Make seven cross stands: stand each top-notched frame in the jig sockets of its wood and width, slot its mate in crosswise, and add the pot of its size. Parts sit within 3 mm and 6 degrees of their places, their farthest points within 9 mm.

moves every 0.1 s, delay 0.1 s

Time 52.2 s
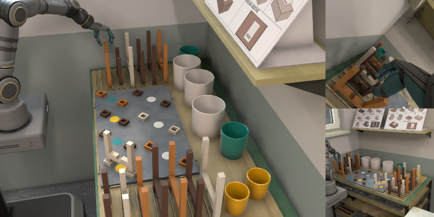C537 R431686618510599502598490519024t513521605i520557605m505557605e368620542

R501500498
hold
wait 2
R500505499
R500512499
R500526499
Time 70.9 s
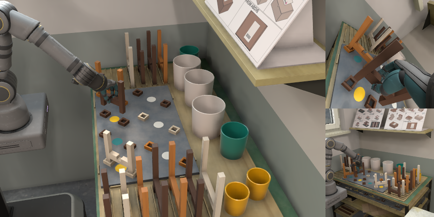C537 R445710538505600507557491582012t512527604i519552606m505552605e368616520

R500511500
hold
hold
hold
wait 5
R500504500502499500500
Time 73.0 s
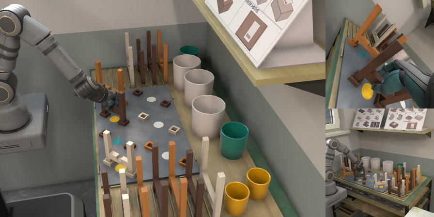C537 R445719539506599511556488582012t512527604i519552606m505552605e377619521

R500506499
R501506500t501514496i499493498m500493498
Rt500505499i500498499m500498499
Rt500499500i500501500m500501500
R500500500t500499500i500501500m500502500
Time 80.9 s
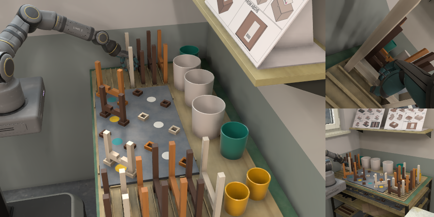C537 R457722622510599502598490518024t513521605i520558605m505557605e366642580

Rt500506500i500495500m500495500
Rt500506500i500495500m500495500
Rt500501500i500495500
Rt500504498i500498499m500498499
Rt501512496i499496498m500495497
Rt502520493i499493497m499493496
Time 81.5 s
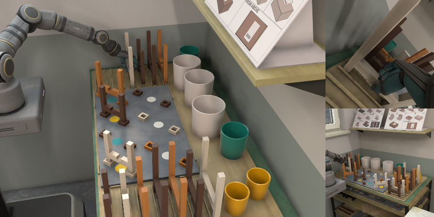C537 R457722622510599502598490518014t513525605i520552606m505552606e366642580

Rt502520493i499492497m499491496
Ri499491497
hold
hold
R500494499
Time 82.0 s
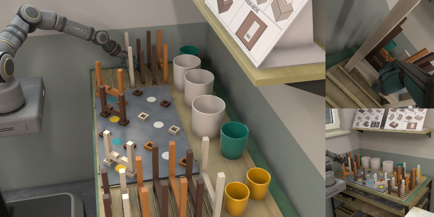C537 R457722622510600502598490518012t513528604i520552605m505552605e366642580

R500488499
R497478499
R495470498e488484497
R495457497500499500500
R499447494
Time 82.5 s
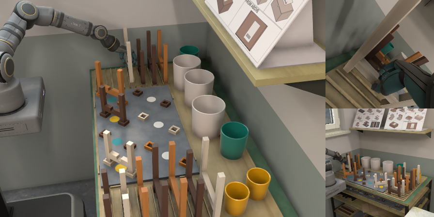C537 R456714622510599502598490518012t513528604i520552605m505552605e364638580

R505441486500497500500
R509440477500495500500
R514448465500492501500
R518458455499490501500
R523472446499488501500
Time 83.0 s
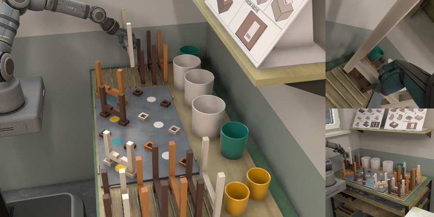C537 R458690613509600503596490525012t513528604i520552605m505552605e363621571

R524484441499486501500
R525494438500485501500
R525501438500485501500
R525506438500485501500
R525510438500485501500e533497452
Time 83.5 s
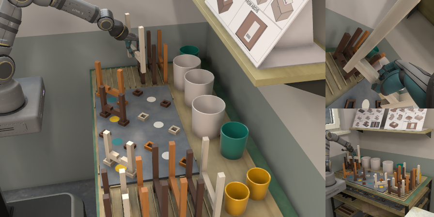C537 R469686587507600504589492545012t513528604i520552605m505552605e376606548

R525513438500485501500
R525516438500485500500
R525517438500486500500
R525519438500486501500
R524520439500486501500
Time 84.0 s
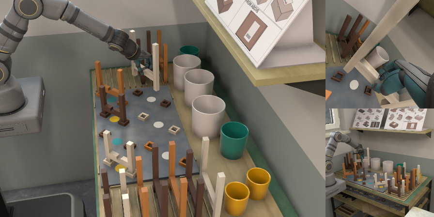C537 R479692560505600505577492564012t513528604i520552605m505552605e390607529

R524522440500486501500
R523524442500486500500
R522526445499487500500
R518528454499489500500
R513528465499492500500
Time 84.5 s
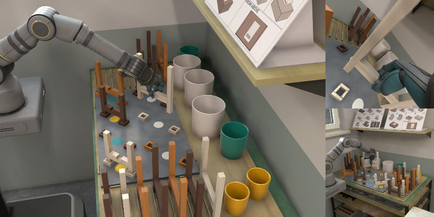C537 R489703534503600506561493579012t513528604i520552605m505552605e404620516

R507524480
R503518491
R501510499500500500500
hold
hold
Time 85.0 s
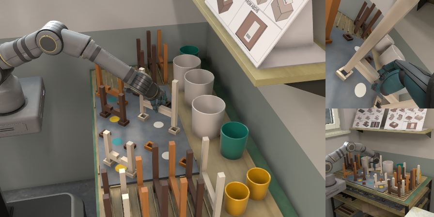C537 R492711527503600506557494582012t513528604i520552605m505552605e409629511

hold
hold
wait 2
R499499500
hold
hold
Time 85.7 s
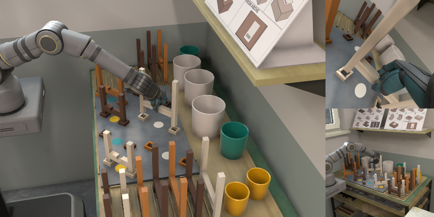C537 R491712528503600506557494582012t513528604i520552605m505552605e410630511

hold
R500505500501499500500e502504502
R500509500501499499500
R500512500501499499500
R500510499
R500508499
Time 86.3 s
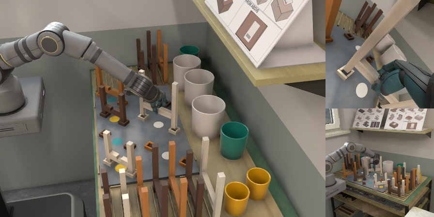C537 R492714528503600507556493582012t513528604i520552605m505552605e410631511

R500506499
hold
R500501500
hold
hold
R500502500
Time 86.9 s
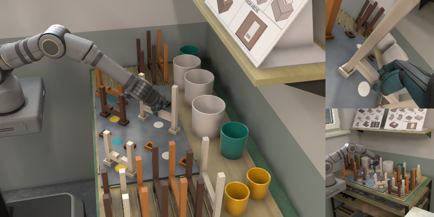C537 R492717528503600507556492582012t513528604i520552605m505552605e411633510

R500504500
R500506500
R500506499t501514495i498493498m500494498
Rt500505498i499498499m500498499
Rt500499500i500501500m500501500
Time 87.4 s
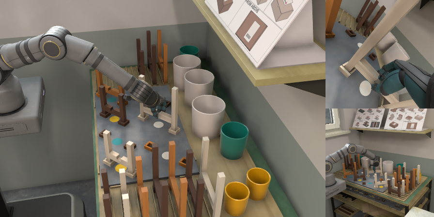C537 R492719528503600507556492582012t513528604i520552605m505552605e411634510

R500500500t500499500i501501500m500501500
Rt500498500i501502500m500502500
Rt500498500i500502500m500502500
Rt500496500i500504500m500504500
Ri500503500m500503500
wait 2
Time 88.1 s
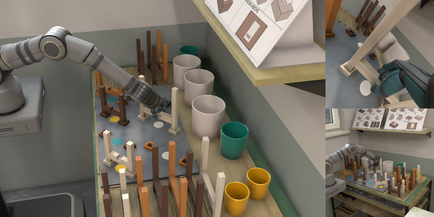C537 R492719528503600507556492582022t513522605i520557605m505557605e412634510

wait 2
R500492500
R500483501
R499466502
R498453504500501500500
R497442508500502500500
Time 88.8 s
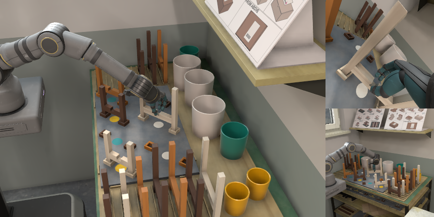C537 R492712528504600507556492582023t513521605i520557605m505557605e410631511

R496438514500503500500
R495438523500505500500
R493442531500507500500
R490449541500509500500
R488459549501511500500
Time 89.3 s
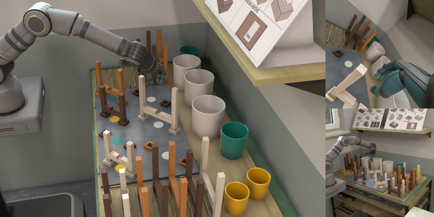C537 R489686537504600506562492578023t513521605i520557605m505557605e401616516

R486470557501513500500
R485481561500514500500
R484491564500515499500
R484498565500515499500
R484503565501515499500
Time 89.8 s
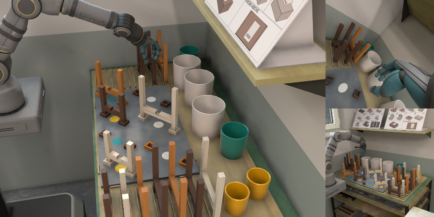C537 R483675563506600505577492564023t513521605i520557605m505557605e390607528

R485505565501515500500e484504542
R485507565500515500500
R485507566500515500500
R484508566500515499500
R484508565501515499500
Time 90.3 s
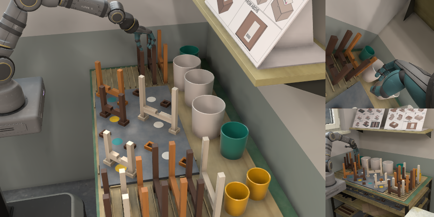C537 R476678595508600504590491542023t513521605i520557605m505557605e381611551

R484509565501515499500
R484511563501515499500
R486513556500513499500
R488514546500511499500
R493514531501508500500
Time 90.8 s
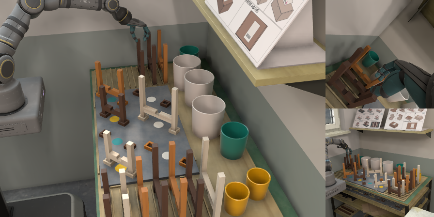C537 R471683620510600502597490524023t513521605i520557605m505557605e376623568

R496512518
R499508506501502500500
hold
R500500499
hold
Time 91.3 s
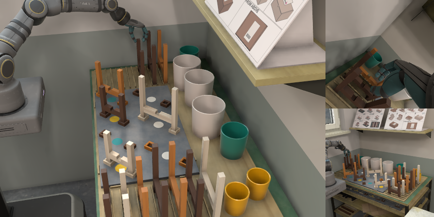C537 R469687627510599502598490518023t513521605i520557605m505557605e376632573

hold
hold
hold
R501499498
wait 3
R501505499
R500512499
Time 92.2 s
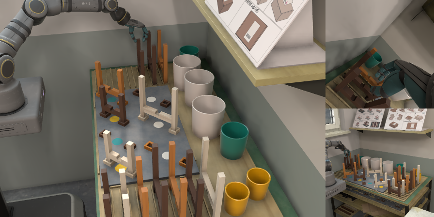C537 R469687627510599502598490518023t513521605i520557605m505557605e376631573

R500526499
R500538499
R501550499
R501555499
R501554499500500500500
